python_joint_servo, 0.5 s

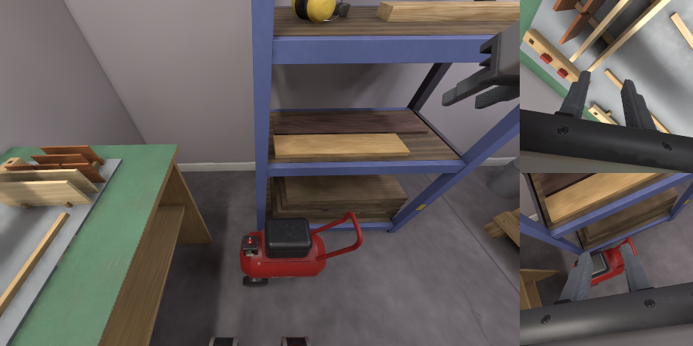R joints 119 80 -86 134 -97 93 62, 390 -312 319, 61 -11 -79, -17 -98 0, 36. L joints 116 90 -106 85 -102 91 -62, 379 604 192, 12 20 -97, -82 -54 -22, 39. Torso joints 469. Base. Head 0 49. Camera 118 0 459, 66 0 -75, 0 -100 0
right.servo_j([2.084, 1.396, -1.498, 2.343, -1.698, 1.627, 1.084])
right.gripper.move(0.036)
left.servo_j([2.023, 1.563, -1.854, 1.487, -1.777, 1.597, -1.075])
left.gripper.move(0.039)
torso.move(0.469)
base.move(0.000, 0.000, 0.000)
head.move(0.000, 0.851)

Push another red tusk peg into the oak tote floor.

right.servo_j([2.074, 1.396, -1.489, 2.343, -1.700, 1.628, 1.084])
left.servo_j([2.009, 1.453, -2.072, 1.164, -1.808, 1.405, -1.559])
